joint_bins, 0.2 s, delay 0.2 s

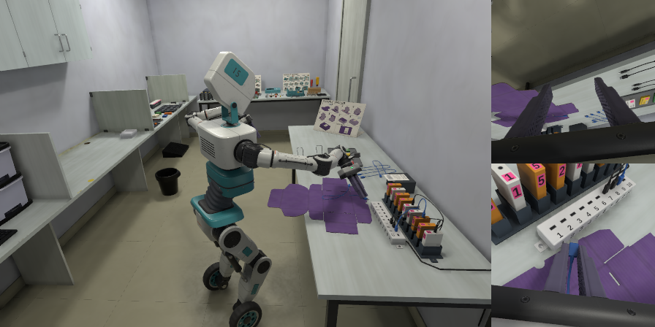R joints 77 35 -86 66 -137 104 113, 578 -443 74, 2 -69 -72, -99 -9 6, 15. L joints 116 91 -104 114 -67 71 147, 427 330 213, 33 -47 -82, 82 58 0, 70. Torso joints 320. Base. Camera -564 -1269 860, 45 80 -40, 86 -51 -6

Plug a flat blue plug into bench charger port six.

156 143 108 163 130 129 81 1 129 128 128 128 128 129 128 140 127 128 128 128
